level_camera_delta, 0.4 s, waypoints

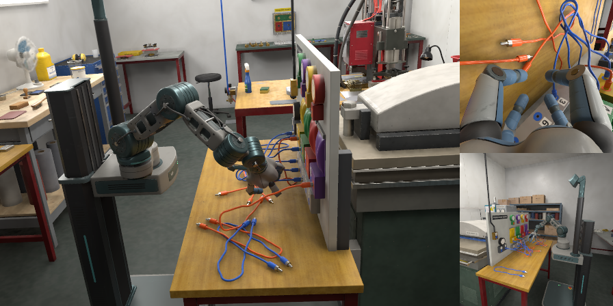R 85 630 1315, 22 72 66, 83 -49 26, 50, tips 0 -35 157, 34 0 157, 0 34 158, -35 0 158. Base. Camera 1522, -3 36 93, 100 7 0

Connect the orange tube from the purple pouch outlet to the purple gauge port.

R500508500500501500501t500500500i501500500m500500500r499500500 B501500500
